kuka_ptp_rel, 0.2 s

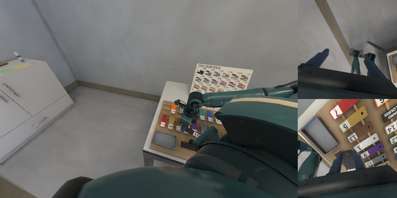R joints 93 100 -123 129 -110 68 16, 252 -404 110, 0 0 -100, 29 -96 0, 34. L joints 140 64 -123 105 113 -98 36, 405 339 400, 0 0 -100, 0 -100 0, 110. Torso joints 342. Base. Head -35 41. Camera 99 -48 613, 62 -43 -66, -57 -82 0

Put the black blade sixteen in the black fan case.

R: PTP_REL {A1 -3.90, A2 4.80, A3 0.14, A4 7.11, A5 -5.42, A6 -0.42, A7 -7.30}
R: GRIP(29.7)
L: PTP_REL {A1 -0.01, A2 -0.07, A3 0.01, A4 -0.12, A5 0.04, A6 -0.03, A7 -0.05}
